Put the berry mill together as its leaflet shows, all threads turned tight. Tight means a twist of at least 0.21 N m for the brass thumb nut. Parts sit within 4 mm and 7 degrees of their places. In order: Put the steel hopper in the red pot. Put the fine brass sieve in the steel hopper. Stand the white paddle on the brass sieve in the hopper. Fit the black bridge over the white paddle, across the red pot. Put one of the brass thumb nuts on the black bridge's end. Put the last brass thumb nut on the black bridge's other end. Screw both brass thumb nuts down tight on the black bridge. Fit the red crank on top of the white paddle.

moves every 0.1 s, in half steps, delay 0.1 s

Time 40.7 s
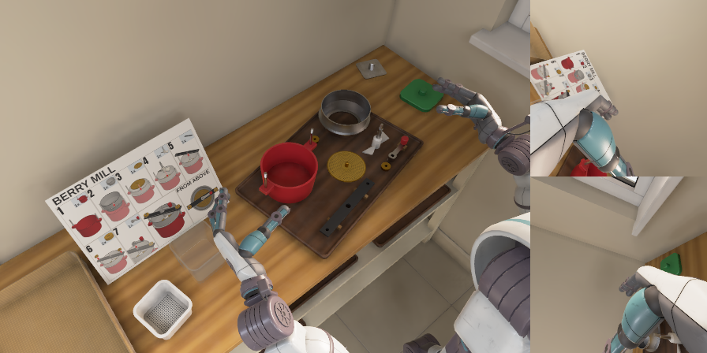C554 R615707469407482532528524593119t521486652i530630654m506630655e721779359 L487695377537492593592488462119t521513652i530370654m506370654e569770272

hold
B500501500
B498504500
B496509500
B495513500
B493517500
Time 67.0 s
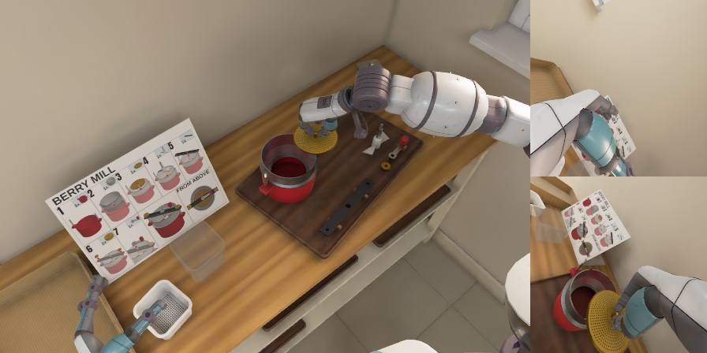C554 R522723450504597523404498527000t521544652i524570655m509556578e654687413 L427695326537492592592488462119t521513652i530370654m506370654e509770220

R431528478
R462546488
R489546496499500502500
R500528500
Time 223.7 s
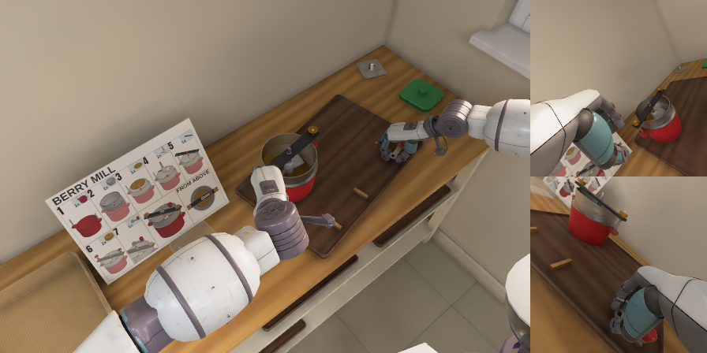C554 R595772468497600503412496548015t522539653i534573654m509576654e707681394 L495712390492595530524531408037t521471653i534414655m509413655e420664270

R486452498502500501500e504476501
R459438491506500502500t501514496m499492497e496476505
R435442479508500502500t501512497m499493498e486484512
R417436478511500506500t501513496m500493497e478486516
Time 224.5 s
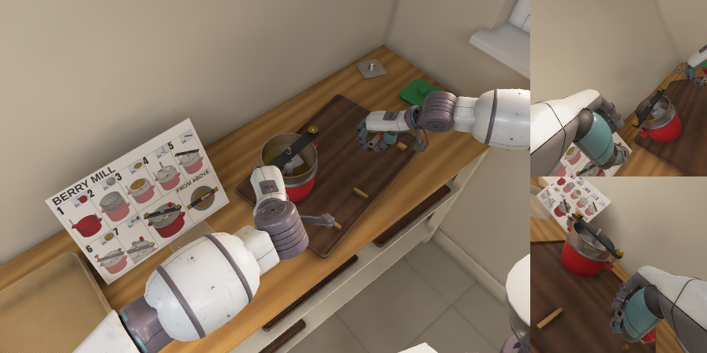C554 R570749461492599514413486548015t522540652i534573654m509576654e702675399 L495712390492595530524531408037t521471653i534414655m509413655e420664270

R415440477511500506500i499492497e455498523
R413440476e447492527
R412442478502502501500e437486532
R412442478499502497500e428478534
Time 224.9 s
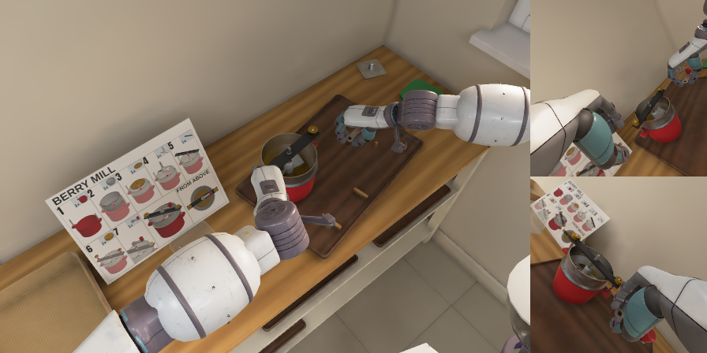C554 R551736457490597520414481547015t522540653i534573654m509576655e692674404 L495712390492595530524531408037t521471653i534414655m509413655e420664270

R412440480496502494500e420470533
R407448481492500493500t500512497i499496499m499492497e408468531
R402466477490500493500e400476531
R398480478490502493500e393482526
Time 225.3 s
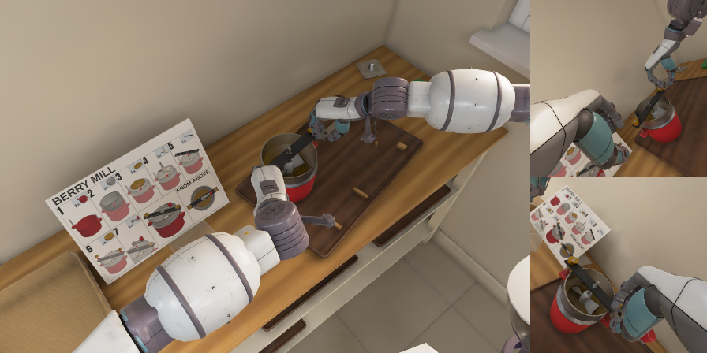C554 R532724452494599516413487548015t522539653i534573654m509576655e674668411 L495712390492595530524531408037t521471653i534414655m509413655e420664270

R400496478490502493500t500513496e393490520
R413498483492502493500t500514495i499494498m500492496e405492514
R434506483493500496500t501516495m500491496e426498508
R463516490t501517494i498493497m500490495
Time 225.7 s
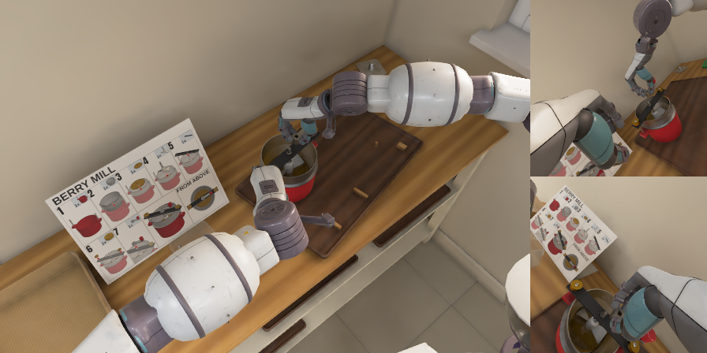C554 R512723447500600508414496550015t522540653i534573654m508576654e651665416 L495712390492595530524531408037t521471653i534414655m509413655e420664270

R488518498500500500500
R502522501
R502516501
hold
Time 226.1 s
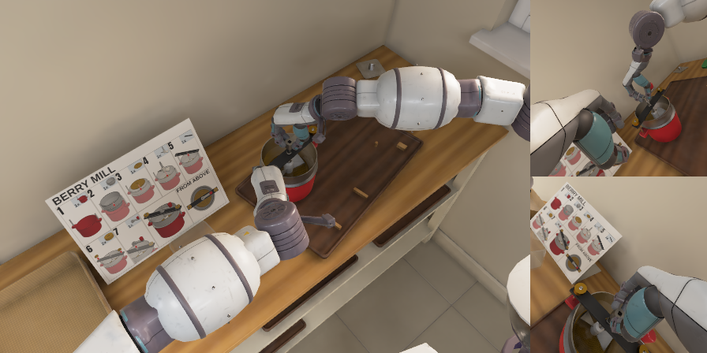C554 R509727446500600507414497550014t522540652i533573654m509576654e646668416 L495712390492595530524531408037t521471653i534414655m509413655e420664270

hold
hold
hold
hold
hold
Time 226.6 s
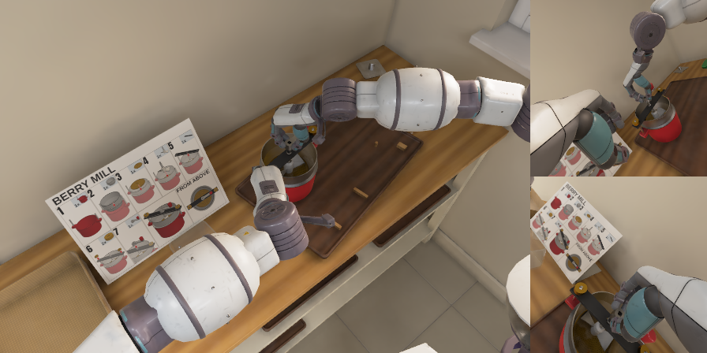C554 R509728446500600507414497550014t522540652i533573654m509576654e646668416 L495712390492595530524531408037t521471653i534414655m509413655e420664270

hold
hold
R500500500503502499500
R499502502506502496500
R497504501
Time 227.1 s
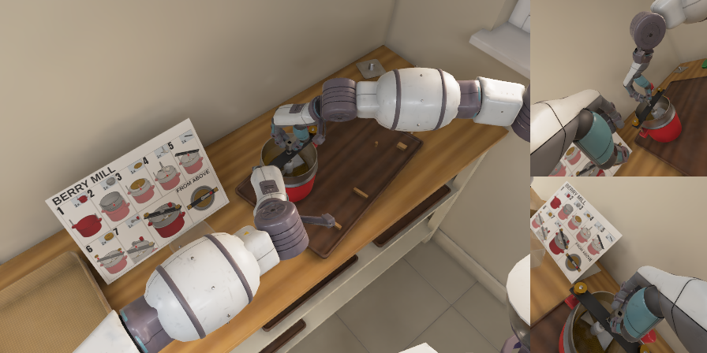C554 R509728446501600508414497551014t522540652i533573654m509576654e645667416 L495712390492595530524531408037t521471653i534414655m509413655e420664270

R498506499503500497500
R500508500
R500508500
R500510500
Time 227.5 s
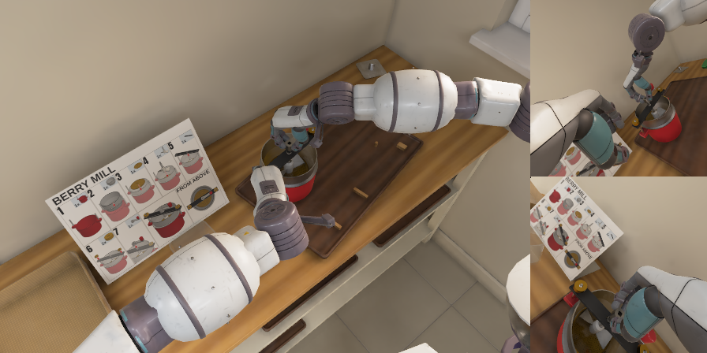C554 R509729447503599510414498551014t522540652i533573654m509576654e644668416 L495712390492595530524531408037t521471653i534414655m509413655e420664270

R500512500
R500512500
R502512501t499515496i499495499m500491496
R501510503t499511497i499496499m500492497
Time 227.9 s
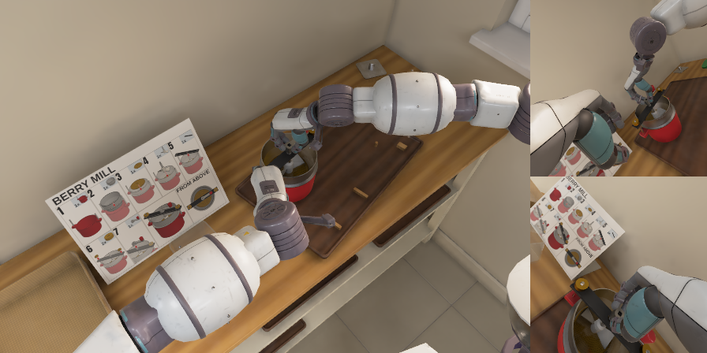C554 R509732446503599510414497551014t522540652i533573654m509576654e644669416 L495712390492595530524531408037t521471653i534414655m509413655e420664270

R501510503
R501510503t499513497
R503508503t499515495i499494498m500491496
R503506503t500517495i499493498m499490496
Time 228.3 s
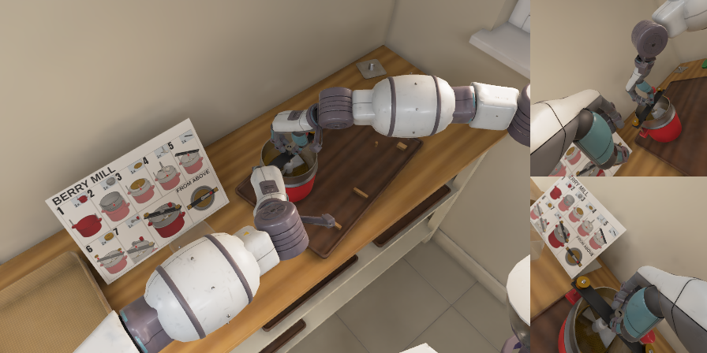C554 R509734447503599510414497551015t522539653i533574654m509576654e644670416 L495712390492595530524531408037t521471653i534414655m509413655e420664270

Rt500518494m499489495
R500500500
R501500503
hold
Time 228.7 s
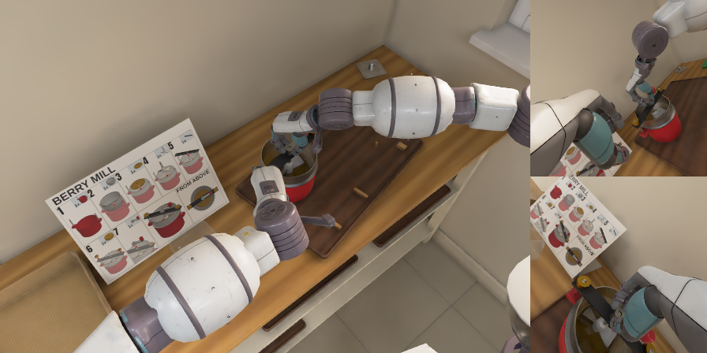C554 R509734446503599510414497551014t522540652i534573654m508576654e644671416 L495712389492595530524531408037t521471653i534414655m509413655e420664270

hold
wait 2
R503502503500496500500
R503504503500492500500
R501504503500494500500
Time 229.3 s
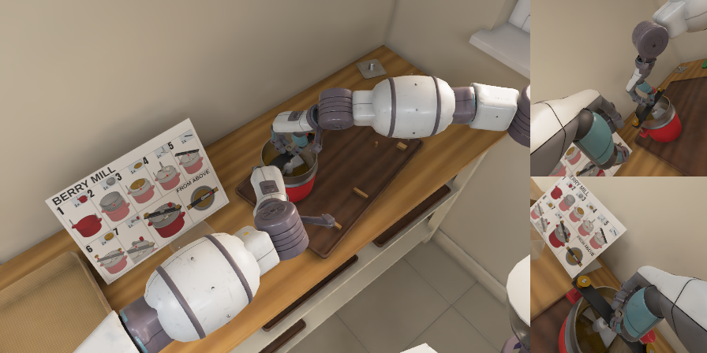C554 R509734446503599510413497550014t522540652i534573654m508576654e645671416 L495712390492595530524531408037t521471653i534414655m509413655e420664270

hold
hold
R499500502
hold
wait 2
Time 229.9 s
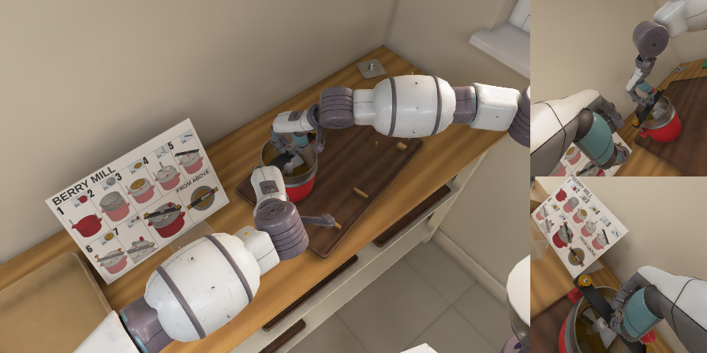C554 R509734447502599510412497548014t522540652i534573654m508576654e645671416 L495712390492595530524531408037t521471653i534414655m509413655e420664270

Rt499510497i499496499m500493497
Rt500502500i500499500m500499500
Rt500499500i500501500m500501500
R502502501
Rt500500499i500501500m500501500
Rt500499500i500501500
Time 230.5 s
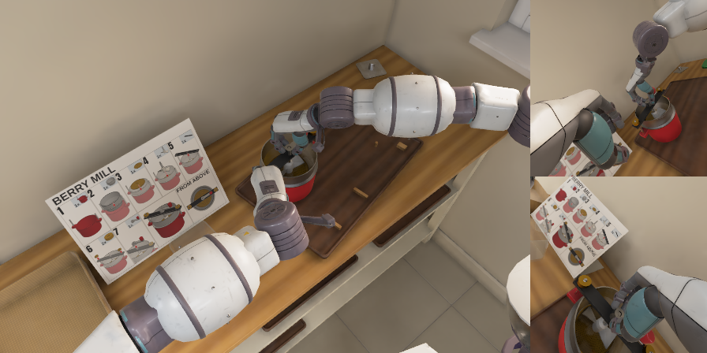C554 R509734447502599510412497548018t522538653i534575654m508577655e645671416 L495712390492595530524531408037t521471653i534414655m509413655e420664270

Rt500496500i500504500m500504500
Rt499491500i500511499m500509499
Rt499491501i500513500m500510500
Rt500495500i499508500m501506500
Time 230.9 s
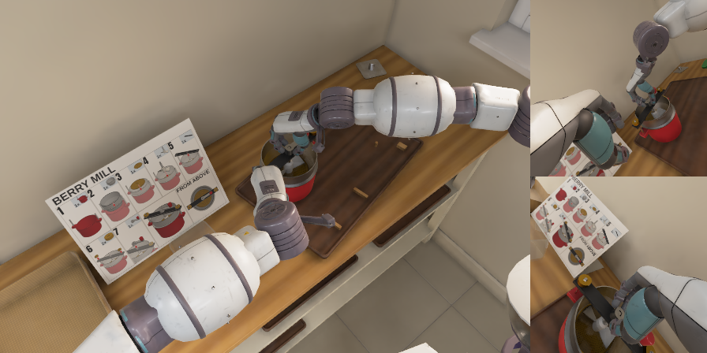C554 R509734447502599510412497548031t521532653i534582654m508584654e645671416 L495712390492595530524531408037t521471653i534414655m509413655e420664270

Ri499502500m501501500
Ri500499500
R500492500
R499472502
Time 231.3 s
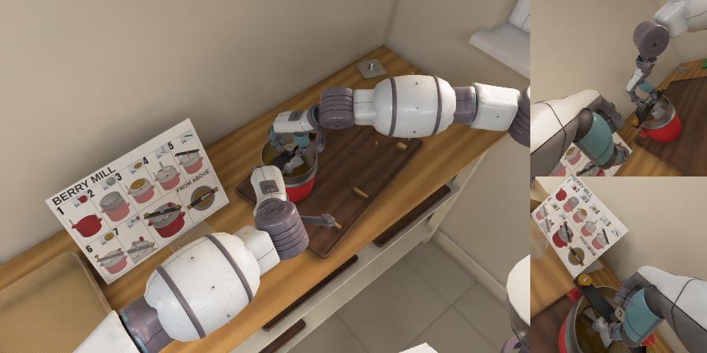C554 R509734447502599510412497548037t522530653i534587654m509587654e645671416 L495712390492595530524531408037t521471653i534414655m509413655e420664270

R506450502
R521434500501498504500
R545436498501498509500e560474496
R572452498501500515500e596488489
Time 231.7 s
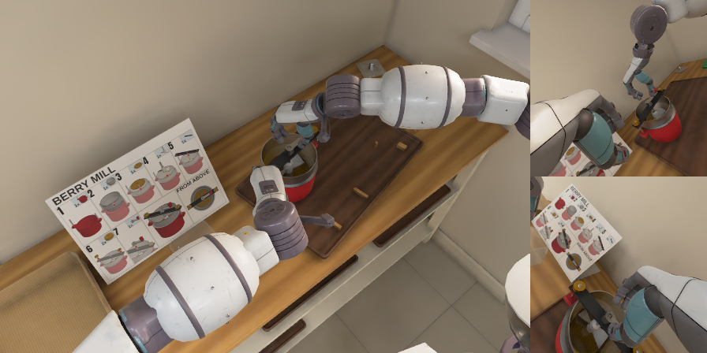C554 R513721447499599511412494547037t522529653i534587654m509587654e652666416 L495712390492595530524531408037t521471653i534414655m509413655e420664270

R593470498502500520500e620506480
R599480498502498521500e631518471
R595480497502498521500e623518464
R583482497502498520500e608514463
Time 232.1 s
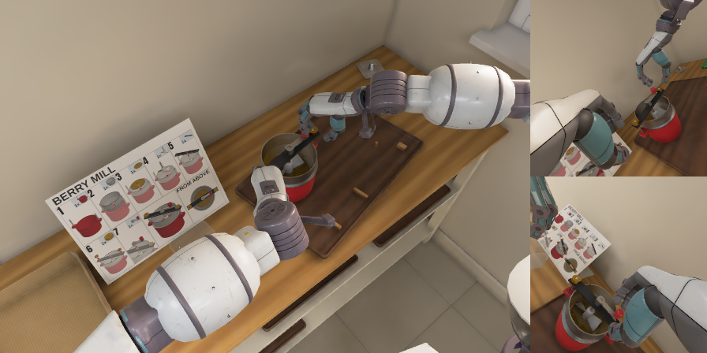C554 R533715446484598513414479546037t522529653i534587654m509587654e678668410 L495712390492595530524531408037t521471653i534414655m509413655e420664270

R568488497501500515500e587512465
R549492499501500511500e561508473
R534490500501500509500
R525502500
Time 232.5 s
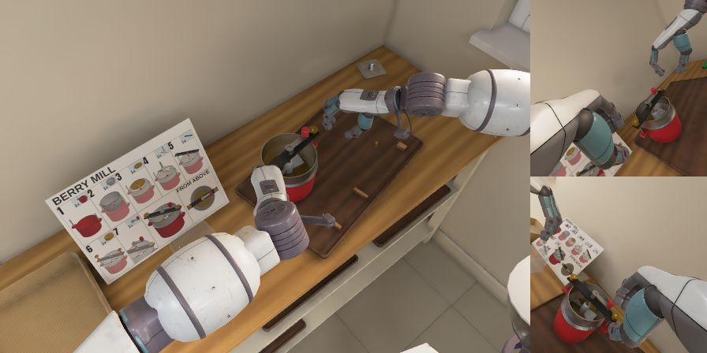C554 R544712446474595515416470545037t522529653i534587654m509587654e693670404 L495712389492595530524531408037t521471653i534414655m509413655e420664270

R517498499499498504500
hold
R502500501500500500500
hold
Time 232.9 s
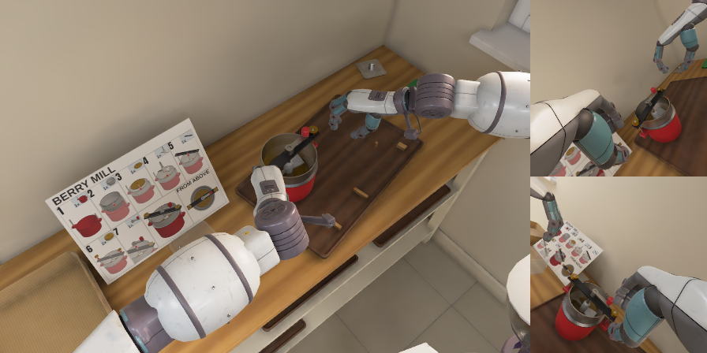C554 R547712446473595515416469545037t522529653i534587654m509587654e696670402 L495712390492595530524531408037t521471653i534414655m509413655e420664270

hold
hold
hold
hold
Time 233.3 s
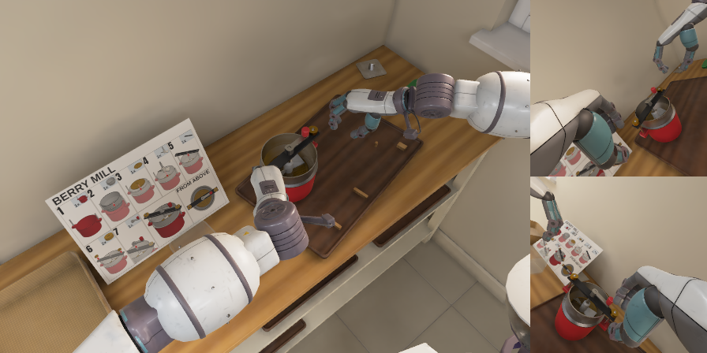C554 R547712446473595515416469545037t522529653i534587654m509587654e696670402 L495712390492595530524531408037t521471653i534414655m509413655e420664270

hold
hold
hold
hold
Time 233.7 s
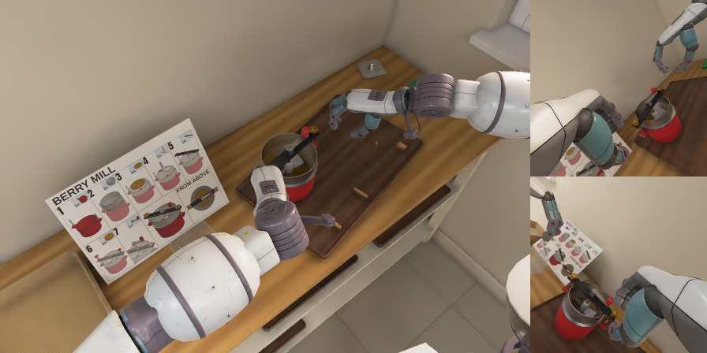C554 R547712446473595515416469545037t522529653i534587654m509587654e696670402 L495712390492595530524531408037t521471653i534414655m509413655e420664270

done
